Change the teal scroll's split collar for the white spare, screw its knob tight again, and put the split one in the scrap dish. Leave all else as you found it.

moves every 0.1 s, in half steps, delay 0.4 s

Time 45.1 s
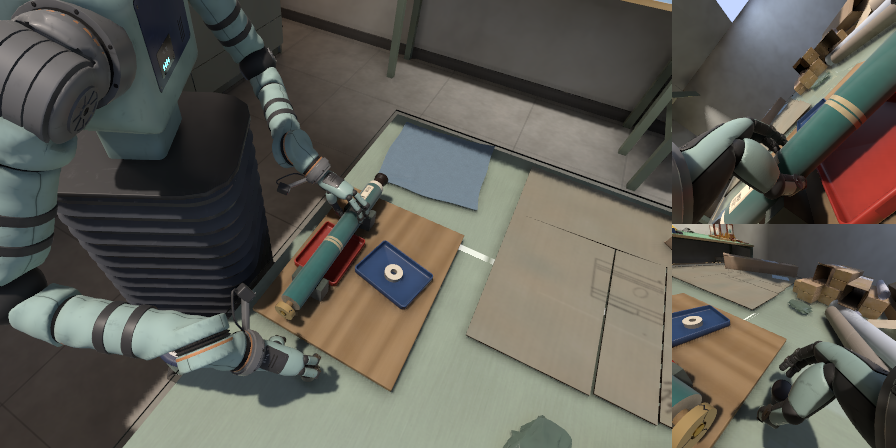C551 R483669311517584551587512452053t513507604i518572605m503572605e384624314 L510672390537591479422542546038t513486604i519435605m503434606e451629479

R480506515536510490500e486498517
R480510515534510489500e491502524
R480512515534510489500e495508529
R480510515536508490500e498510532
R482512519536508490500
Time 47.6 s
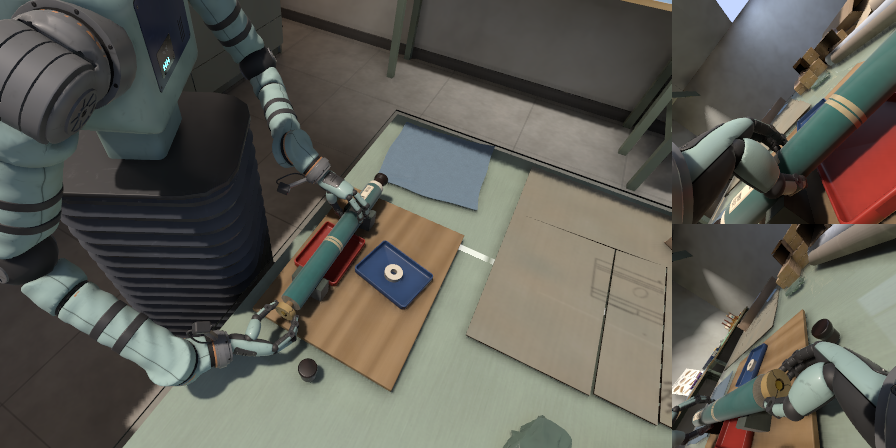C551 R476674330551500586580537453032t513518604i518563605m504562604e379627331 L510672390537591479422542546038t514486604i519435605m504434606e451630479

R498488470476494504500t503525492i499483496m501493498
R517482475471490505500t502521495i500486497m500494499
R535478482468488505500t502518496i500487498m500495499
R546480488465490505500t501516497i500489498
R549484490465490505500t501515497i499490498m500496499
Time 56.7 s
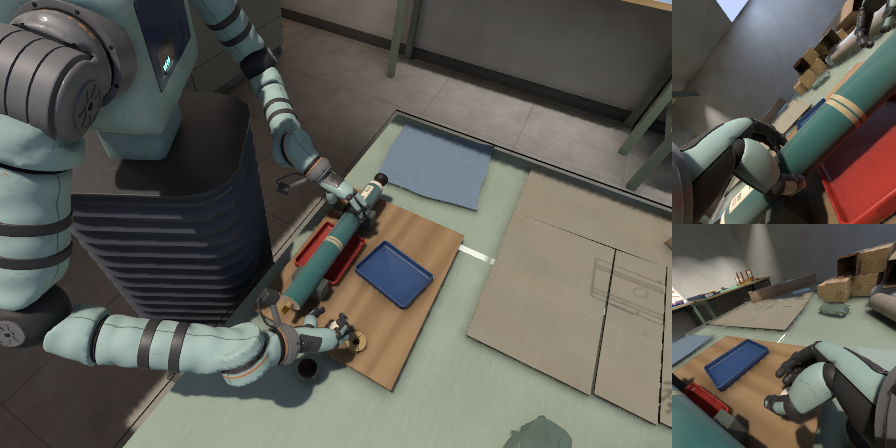C551 R498670328523556579592513464026t512520605i518558606m504559605e396625306 L510672390537591479422542546038t514486604i519435605m505434605e451629479

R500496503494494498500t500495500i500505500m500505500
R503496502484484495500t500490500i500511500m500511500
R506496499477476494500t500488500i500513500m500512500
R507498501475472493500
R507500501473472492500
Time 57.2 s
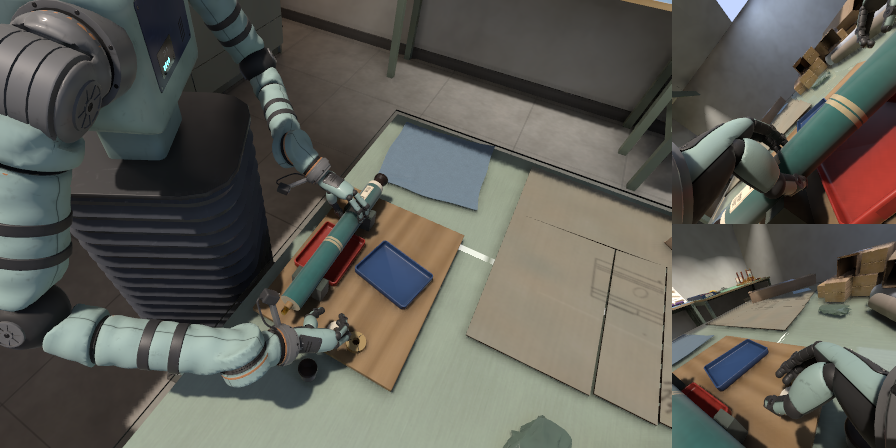C551 R498670327523556579592514464026t512520605i518558606m504559605e396625306 L510672390537591479422542545038t514486604i520435605m505435605e450630479

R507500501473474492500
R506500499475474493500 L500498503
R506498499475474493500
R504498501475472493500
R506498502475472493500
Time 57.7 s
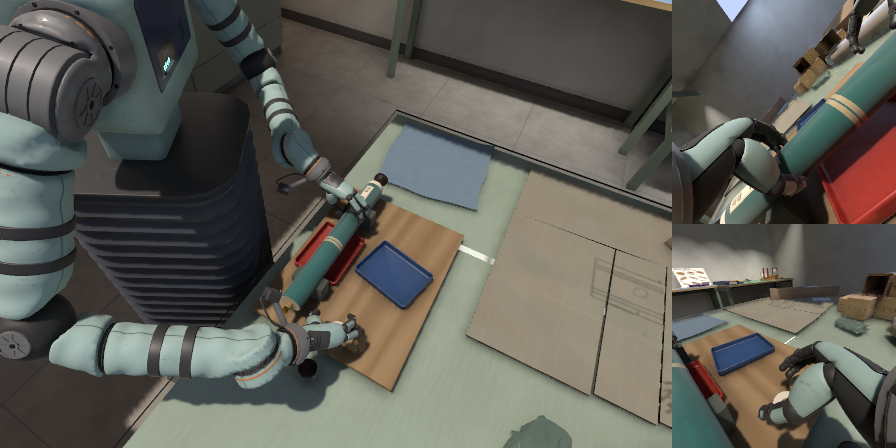C551 R499670327511571570599502483051t512508605i518571606m504571605e401623301 L510672390537591479422542545038t514486604i520436605m505435605e450630479

R504500501475474493500
R503502502475474493500
R502502504475474493500
R502502504475474493500e515500497
R502502504473472492500
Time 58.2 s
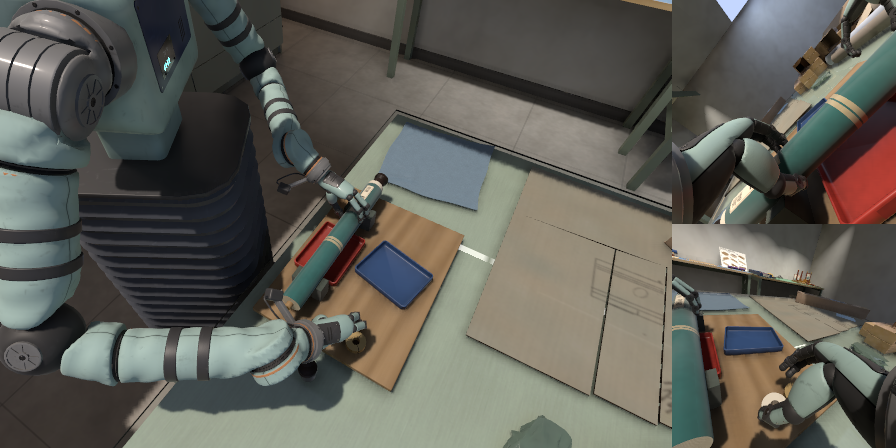C551 R501672326500585552599494510052t512507605i518572606m504571605e407621296 L510672390537591479422542545038t514486604i520436605m505435605e450630479

R502502504473472492500
R499502504475474493500
R499502504475474493500
R498504506475474493500
R499504504475474493500
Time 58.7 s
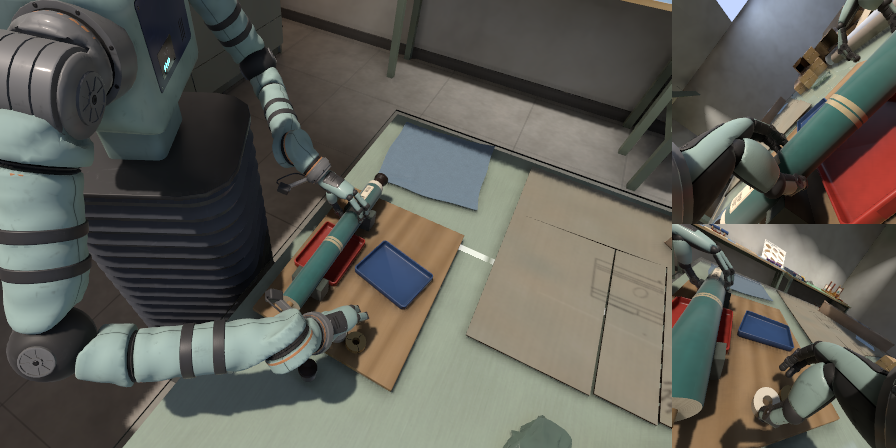C551 R502673326496596529593492537052t512507605i518572606m504571605e412620294 L510672390537591479422542545038t514486604i520436605m505435605e451630479

R498502503481480495500
R498498503491490498500
hold
hold
hold
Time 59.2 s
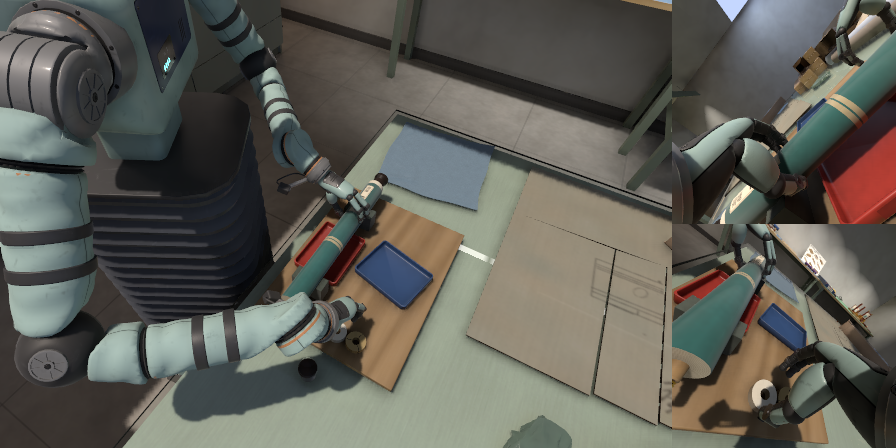C551 R502676326499600504580498560052t512507605i518572606m504571605e415619292 L510672390537591479422542545038t514486604i520436605m505435605e451630479

hold
R499496502 Lt505461485m499515495
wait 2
R499508502498500499500
R499520502
R499522502
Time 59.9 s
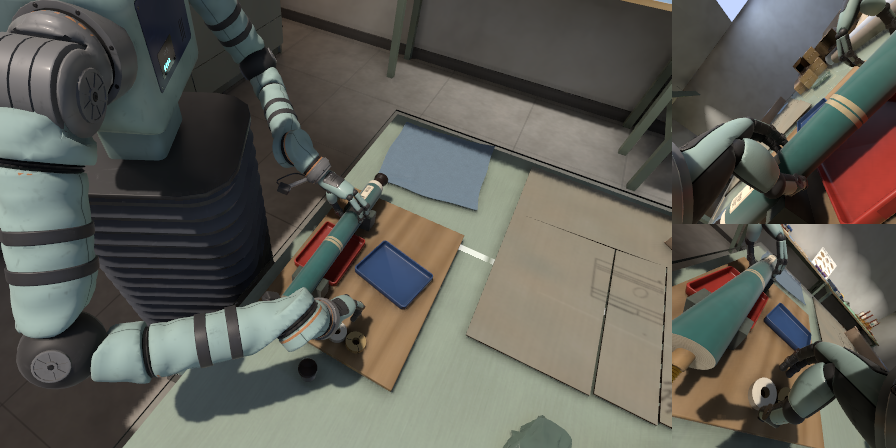C551 R502676326500600500577500564052t512507605i518572606m504571605e416619292 L510672390537591479422542545038t514486604i520436605m505435605e451630479

R499516502
R499512502
R499512502t500503500i500498500m500497500
R499508502t500509500i500492500m500492500
R499504502t500512500i500489500m500488500
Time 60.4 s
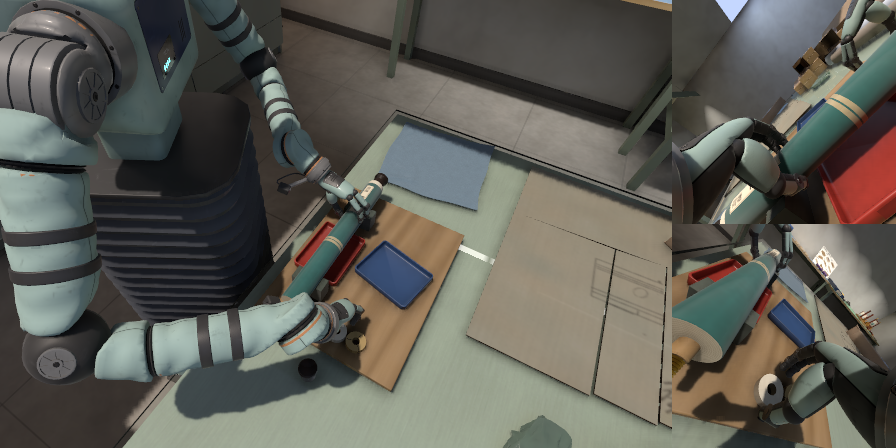C551 R502680326500600500577500564052t512507605i518572606m504571605e416620293 L510672390537591479422542546038t515486605i520436605m504435605e451630479

Ri500489500m500490500
Rt501509499i500495499m500498500
Rt502523493i499486496m500494498
Rt504537485i499478493m500490496
Rt504537484i499476492m500488495
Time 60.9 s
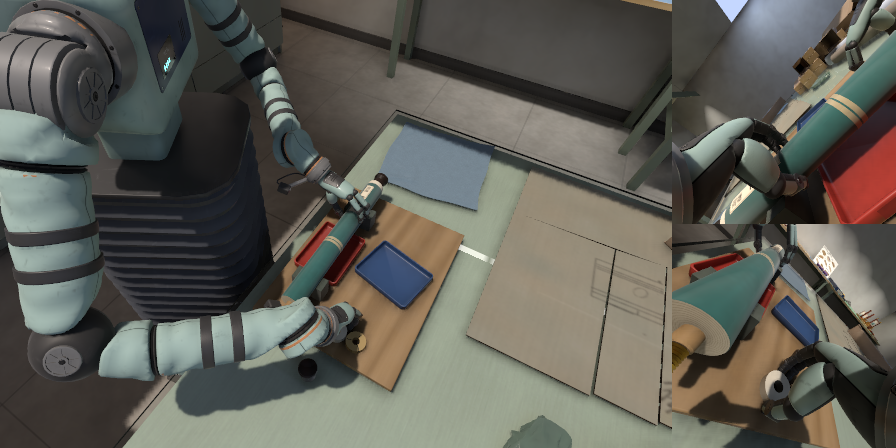C551 R502683326500600500577500564036t512515605i518564606m504563605e416621295 L510672390537591479422542546038t515486605i520436605m504435605e451629479

Rt504537484i499473491m500485495
R499494502t504534486i499474492m501486496
R499482502506504502500t503532487i500477493m501488496
R498470499513508503500t503528490i501480495m501490497
R498468499519514505500t502523493i501484496m501492498e491496495
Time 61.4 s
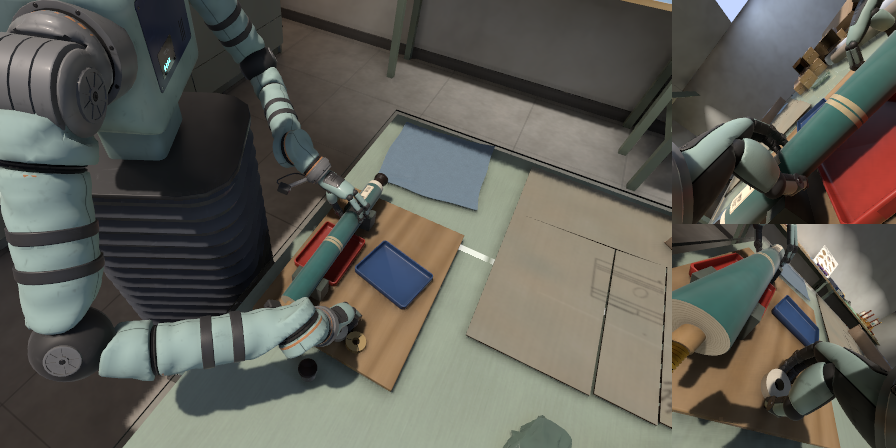C551 R502683326500600500577500564031t513519604i517563605m503562605e416621295 L510672390537591479422542546038t515487605i520436605m504435605e451630479

R498472499525520507500t501519494i500486497m501493498
R497474498527520508500t501516496i499488498m501494499
R495476496527520508500t501514497i499490499m500495499
R491478495528522507500t501517496i499488498m500494498
R485480496528522507500t502522494i500485496m500492497
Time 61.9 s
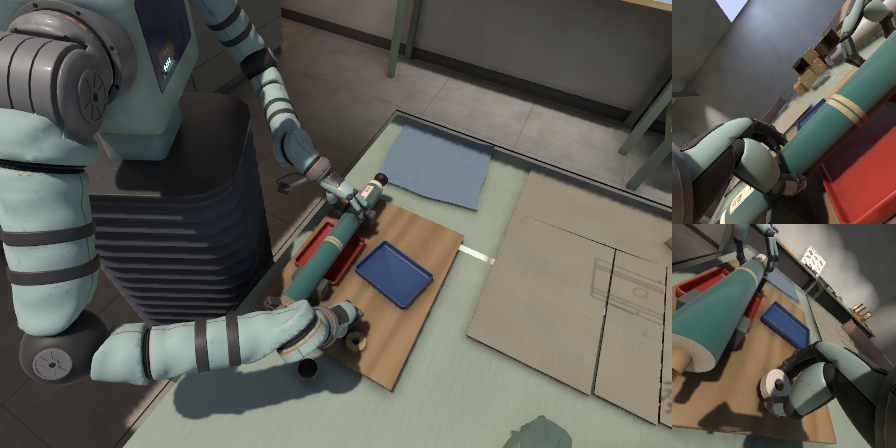C551 R502678326497599511582496557032t513518604i518563605m503561605e415620293 L510672390537591479422542546038t515487605i520436605m504435605e451630479

R481486495527522508500t502523493
R479490494528520510500t502526492i499483495m500492497
R478494493529520508500t503528491i499483495m500491497
R475496493528520507500t503529490i499482495
R475496496527522508500
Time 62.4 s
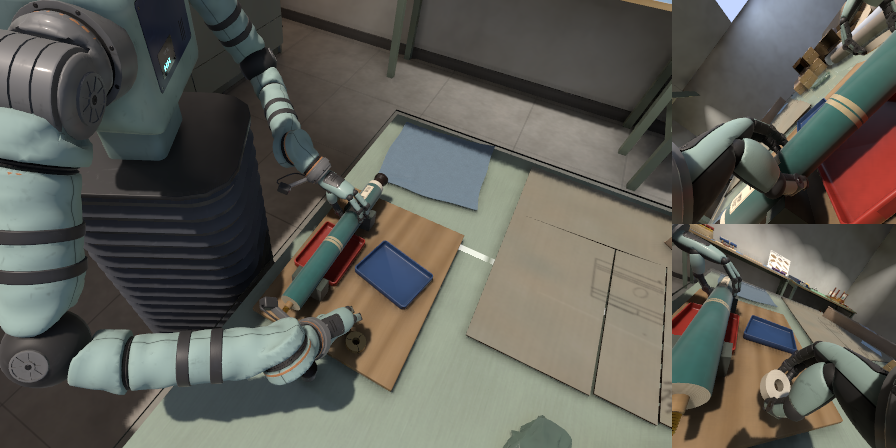C551 R499672325495592538593490536032t512517604i518562605m503561605e411619292 L510672390537591479422542546038t515487605i520436605m504435605e451630479

R475496496527522508500t503528491
R475494496527520508500
R475496496528520507500t504527492i499483496 Lt503460485i497528491m500514496
R475496496528522507500t504526492i499484496m501492498
R475496496527520508500t503524493i499485496
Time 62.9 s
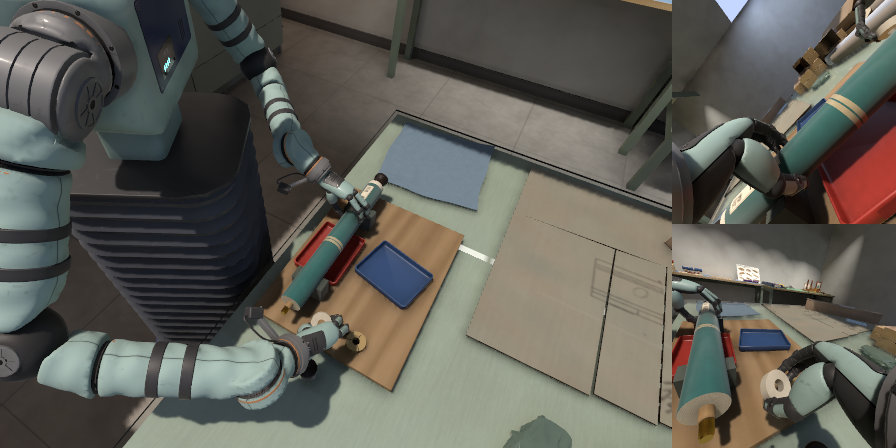C551 R493671324498579562599491514031t512518604i518562605m503561605e403619294 L510672390537591479422542546038t515487605i520436605m504435605e451630479

R475496496527520508500m501493498
R475496496527520508500t503523494i499485497
R475498496528522507500i499486497
R474498497529522508500
R474500500528520510500t503522494m500493498
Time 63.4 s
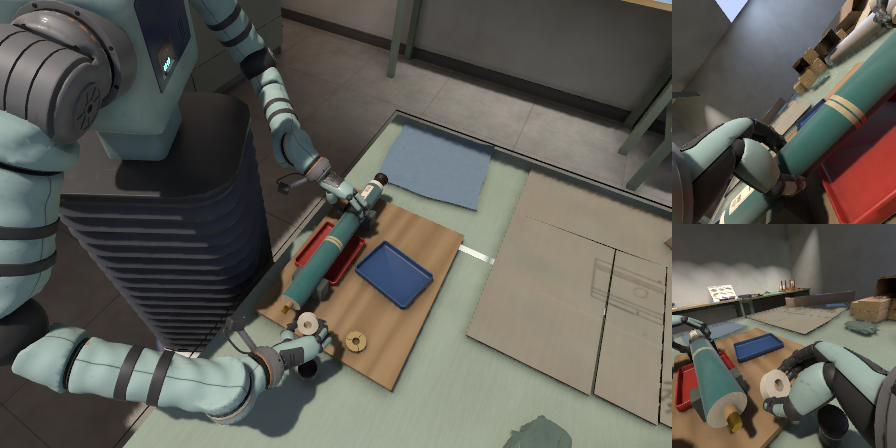C551 R487670322507560580600498493032t512517604i518562605m504561605e394619298 L510672390537591479422542546038t513486605i517436605m504435605e451630479

R473502502527520508500
R475504503527520508500
R476506504527522508500
R475508506528522507500t502524493i499484496m500492498
R477508507528520507500
